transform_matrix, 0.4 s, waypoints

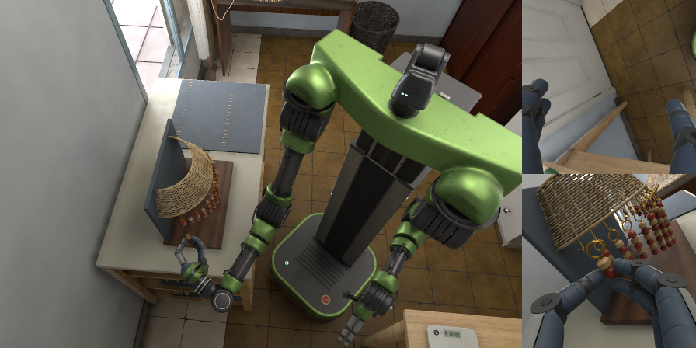R 514 -329 158, -47 -88 -8, -77 45 -46, 7, tips 0 -12 145, 12 13 146, -12 10 145. L 300 252 22, 52 7 -85, -84 -11 -53, 126, tips 0 75 145, 12 -74 147, -12 -74 146. Base. Camera 635 143 1340, -36 -35 -86, -70 71 0
right matrix: -0.441 -0.765 -0.469 0.514 0.152 0.451 -0.879 -0.329 0.884 -0.459 -0.083 0.158; gripper: 0.007; thumb: 0.000 -0.012 0.145; index: 0.012 0.013 0.146; middle: -0.012 0.010 0.145
left matrix: 0.135 -0.841 0.524 0.300 -0.991 -0.115 0.072 0.252 0.000 -0.528 -0.849 0.022; gripper: 0.126; thumb: 0.000 0.075 0.145; index: 0.012 -0.074 0.147; middle: -0.012 -0.074 0.146
base: 0.000 0.000 0.000

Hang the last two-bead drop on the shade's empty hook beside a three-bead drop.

right matrix: -0.428 -0.736 -0.525 0.541 0.159 0.511 -0.845 -0.366 0.890 -0.445 -0.101 0.163; gripper: 0.003; thumb: 0.000 -0.009 0.144; index: 0.012 0.011 0.146
left matrix: 0.135 -0.841 0.523 0.300 -0.991 -0.115 0.072 0.252 -0.001 -0.528 -0.849 0.022
